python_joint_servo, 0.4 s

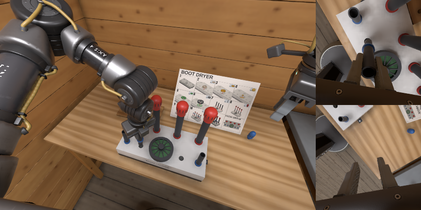R joints 144 38 -119 126 -73 37 -65, 409 -270 423, 0 -1 -100, 84 -54 0, 34. L joints 109 10 -115 128 -70 -3 66, 417 127 204, 14 9 -99, 67 -74 2, 21. Torso joints 820. Base. Camera 131 11 696, 68 10 -73, 14 -99 0
right.servo_j([2.515, 0.667, -2.073, 2.195, -1.266, 0.652, -1.130])
right.gripper.move(0.034)
left.servo_j([1.904, 0.176, -2.015, 2.231, -1.214, -0.050, 1.151])
left.gripper.move(0.021)
torso.move(0.820)
base.move(0.000, 0.000, 0.000)

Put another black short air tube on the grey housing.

right.servo_j([2.516, 0.666, -2.072, 2.195, -1.266, 0.653, -1.130])
left.servo_j([1.876, 0.167, -2.043, 2.217, -1.202, -0.089, 1.148])
left.gripper.move(0.000)
